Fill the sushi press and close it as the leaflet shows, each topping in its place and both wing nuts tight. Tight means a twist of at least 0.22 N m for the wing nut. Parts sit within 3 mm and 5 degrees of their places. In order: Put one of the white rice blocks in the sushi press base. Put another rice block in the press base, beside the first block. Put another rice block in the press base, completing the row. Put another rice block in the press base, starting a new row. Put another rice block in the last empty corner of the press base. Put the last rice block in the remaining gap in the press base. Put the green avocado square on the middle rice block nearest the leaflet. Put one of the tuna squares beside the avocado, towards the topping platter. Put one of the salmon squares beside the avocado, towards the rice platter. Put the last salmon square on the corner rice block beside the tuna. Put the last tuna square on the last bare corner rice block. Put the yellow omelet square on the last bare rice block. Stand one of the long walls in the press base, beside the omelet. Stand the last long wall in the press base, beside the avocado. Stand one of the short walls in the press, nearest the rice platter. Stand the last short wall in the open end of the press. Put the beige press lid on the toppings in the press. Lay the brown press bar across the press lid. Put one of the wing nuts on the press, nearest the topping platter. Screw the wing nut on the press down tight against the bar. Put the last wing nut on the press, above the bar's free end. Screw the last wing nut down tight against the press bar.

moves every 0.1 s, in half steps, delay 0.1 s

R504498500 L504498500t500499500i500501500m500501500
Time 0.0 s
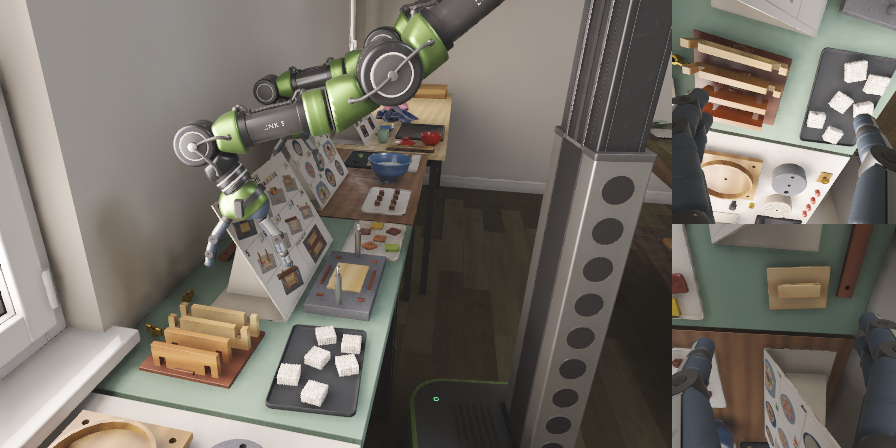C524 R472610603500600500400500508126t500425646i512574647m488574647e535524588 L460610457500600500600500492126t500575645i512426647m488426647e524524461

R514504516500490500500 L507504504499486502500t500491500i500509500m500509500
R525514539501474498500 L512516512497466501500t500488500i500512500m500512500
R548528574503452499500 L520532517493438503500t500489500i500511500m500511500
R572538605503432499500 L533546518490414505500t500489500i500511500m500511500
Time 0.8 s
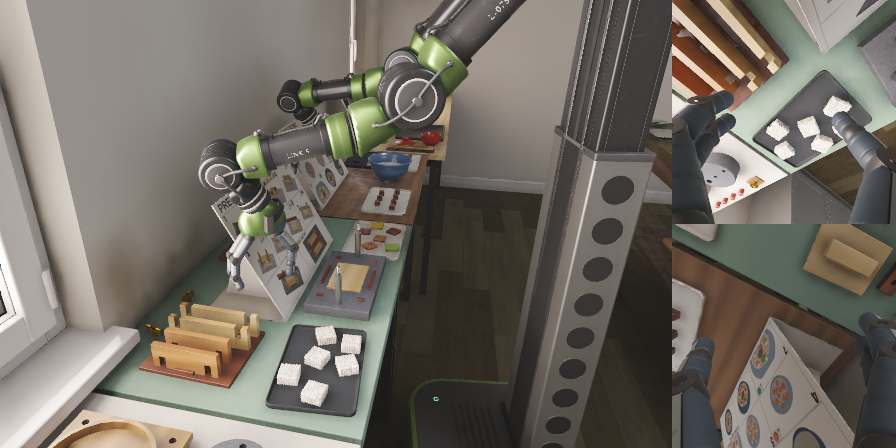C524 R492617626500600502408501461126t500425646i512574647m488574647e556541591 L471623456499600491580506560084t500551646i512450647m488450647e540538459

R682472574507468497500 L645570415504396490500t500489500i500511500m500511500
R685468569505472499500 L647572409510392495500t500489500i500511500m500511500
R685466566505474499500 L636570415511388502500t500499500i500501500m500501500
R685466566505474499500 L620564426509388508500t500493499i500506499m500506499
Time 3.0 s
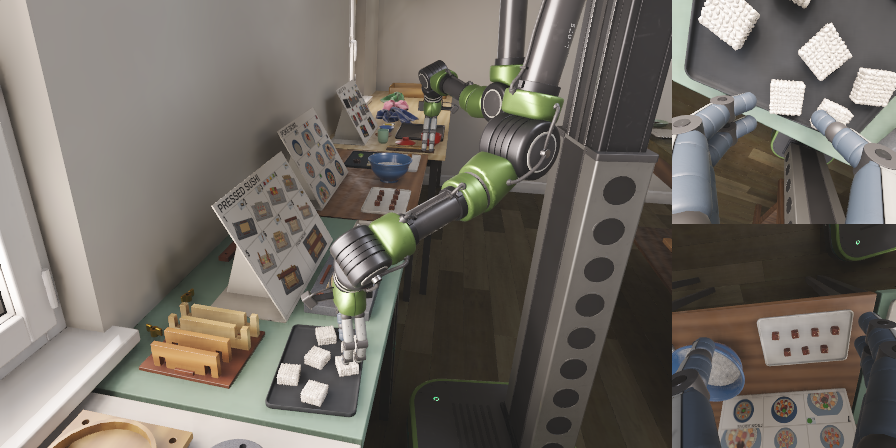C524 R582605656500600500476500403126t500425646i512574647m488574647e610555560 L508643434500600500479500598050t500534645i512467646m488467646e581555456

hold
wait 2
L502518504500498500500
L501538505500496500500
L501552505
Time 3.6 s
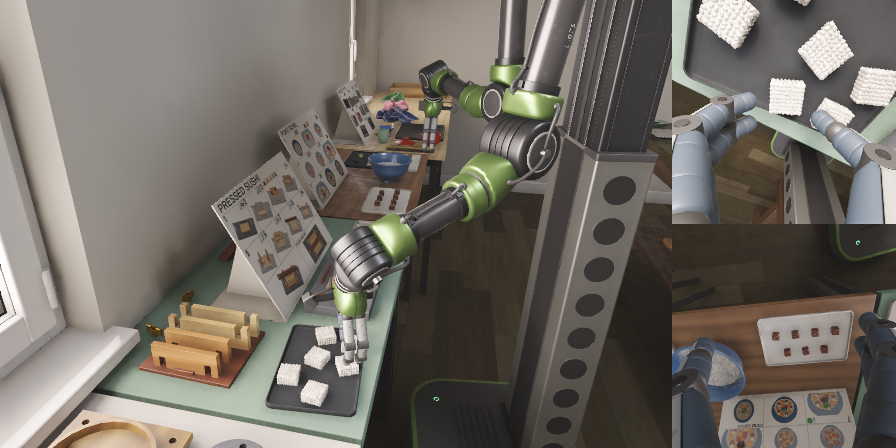C524 R582604657500600500476500403126t500425646i512574647m488574647e610555560 L508646434500600500478500598050t500534645i512467646m488467646e580554456

L501550503
L502536501
hold
hold
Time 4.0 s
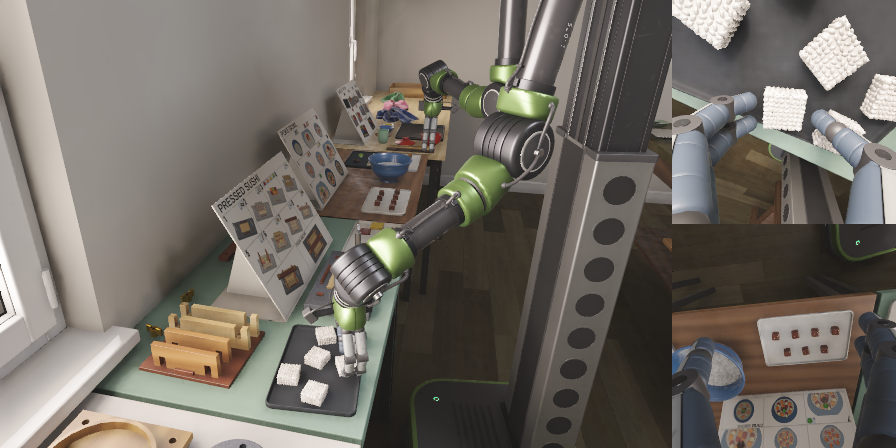C524 R582604656500600500476500403126t500425646i512574647m488574647e610555560 L508652435500600500477500597050t500534645i512467646m488467646e577554454

hold
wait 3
Lt500496500i500504500m500504500
Lt500495500i500505500
Lt500495500m500505500
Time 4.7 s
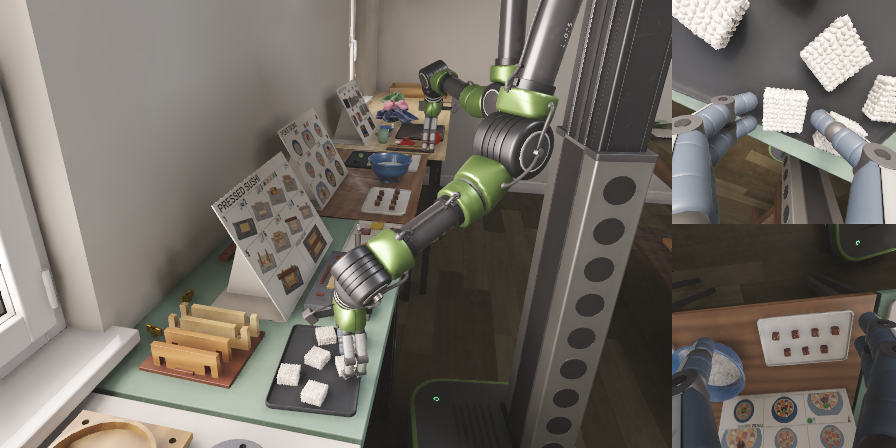C524 R582604657500600500476500403126t500425646i512574647m488574647e610555560 L508653435500600500477500597045t500532646i512470646m488469646e577554454

Lt500495500i500505500m500505500
Lt500495500i500505500
Lt500495500i500505500m500504500
Lt500499500i500501500m500504500
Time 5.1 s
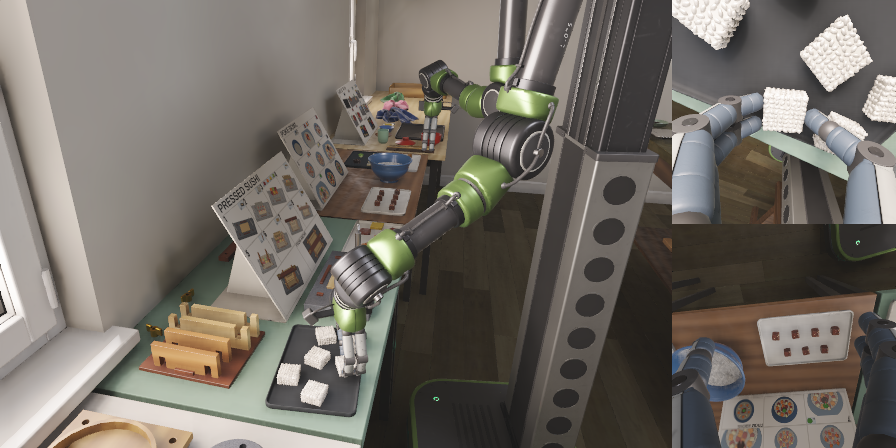C524 R582604657500600500476500403126t500425646i512574647m488574647e610555560 L508653435500600500477500597036t500527646i512474647m488473646e577554454

Li500499500m500504500
Lt500499500i500501500m500499500
Lt500495499i500504499m500501500
Lt500491498i500506499m500504499
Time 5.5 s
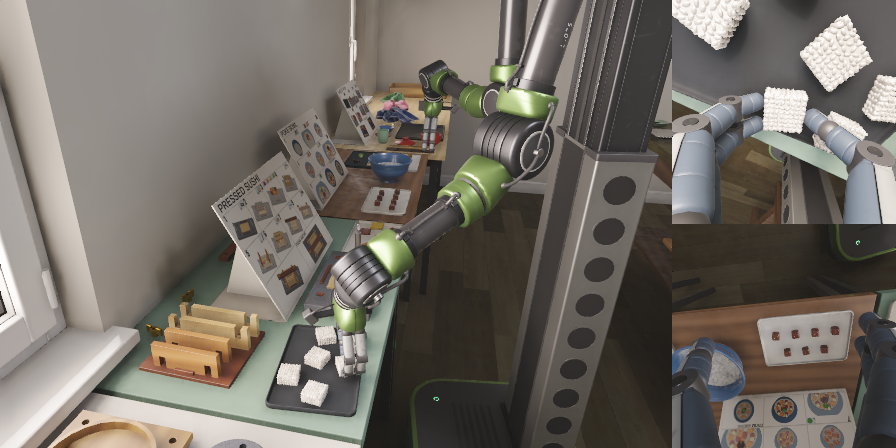C524 R582604657500600500476500403126t500425646i512574647m488574647e610555560 L508653435500600500477500597035t500526646i512474647m488474646e577554454

Lt500490497i500507498m500506499
L501498498i500507498
L500488500i500508498m500507499
L502474501i500508498
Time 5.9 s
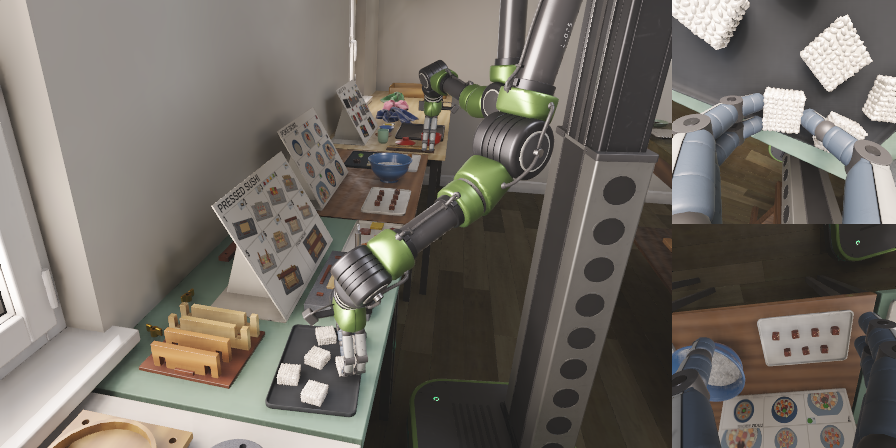C524 R582604657500600500476500403126t500425646i512574647m488574647e610555560 L508652435500600500477500597030t500523645i512475646m488475646e577554454

L501448505500502500500
L502424515500506500500m500506498
L500400547500512500500
L498388583500516500500
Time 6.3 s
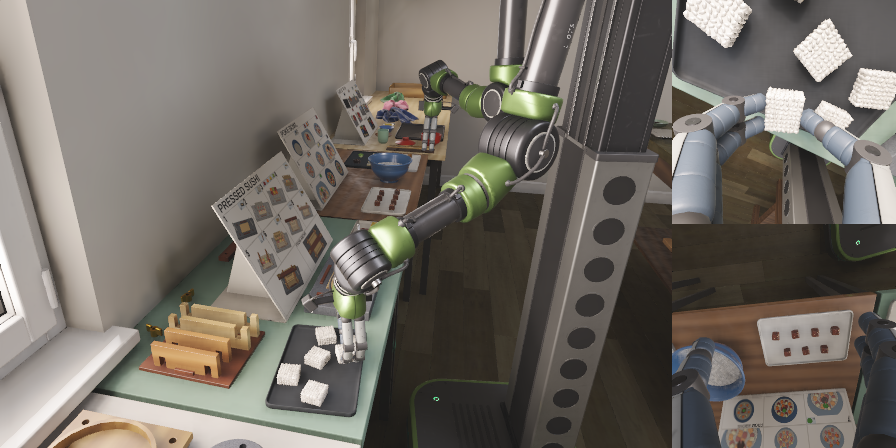C524 R582604656500600500476500403126t500425646i512574647m488574647e610555559 L507642437500600500480500598028t500523645i512477646m488477646e582555457

L498396623500520500500
L497412651500522500500
L497426667500524500500
L496432676500524500500
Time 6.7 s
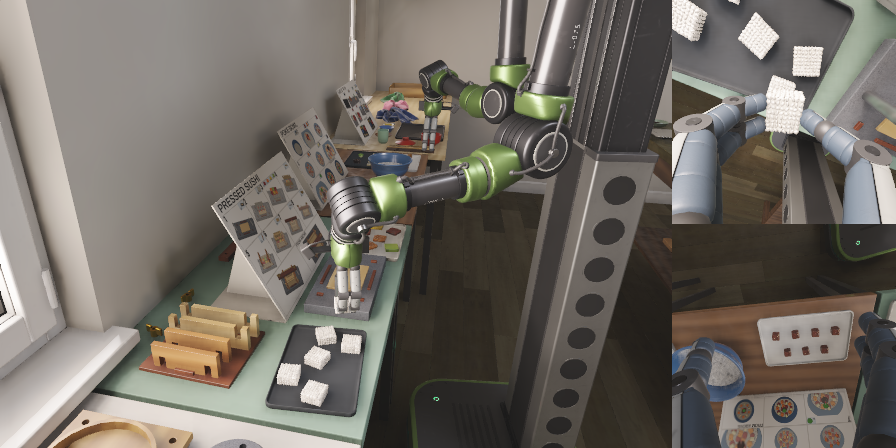C524 R582604657500600500476500403126t500425646i512574647m488574647e610555560 L506627458500600499491501600028t500522644i512478646m488477646e590556463

L495434677503526499500
L497436678503526499500
L497438678503526499500
L495446677503524499500
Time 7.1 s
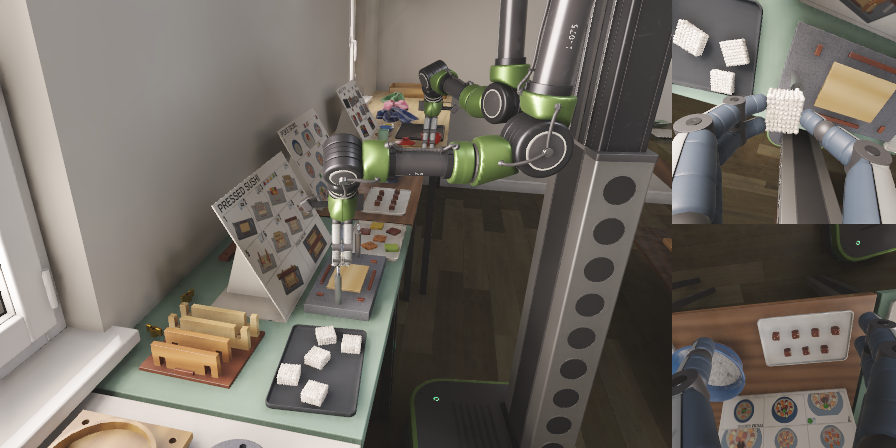C524 R582604657500600500476500403126t500425646i512574647m488574647e610555560 L505617486500600499505501600028t500522644i512478646m488477646e590556464

L495488666503524499500
L496538645503524499500
L500592600503522499500
L501624557503518499500
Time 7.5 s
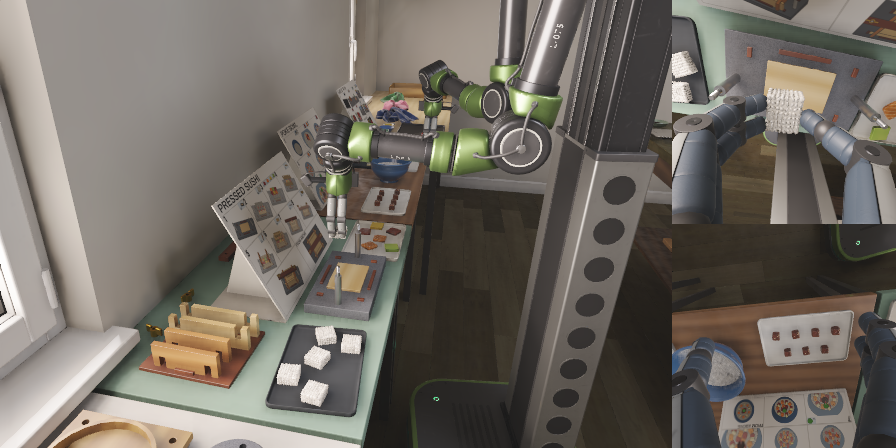C524 R582605657500600500476500403126t500425646i512574647m488574647e610555560 L504620509501600499518501598028t500522644i512478646m488477646e582555468

L503624523503512502500
L503602507503508502500
L504568500
L503538499
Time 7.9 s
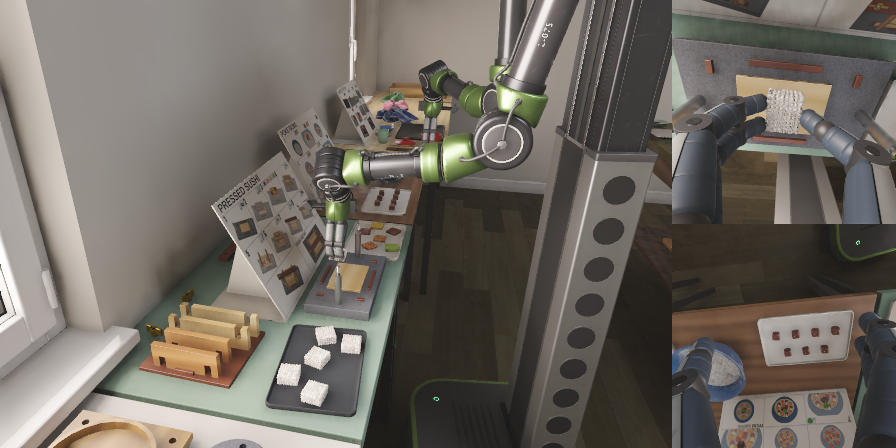C524 R582604657500600500476500403126t500425646i512574647m488574647e610555559 L504637512500600500523500597028t500522644i512478646m488477646e577554470

hold
hold
hold
hold
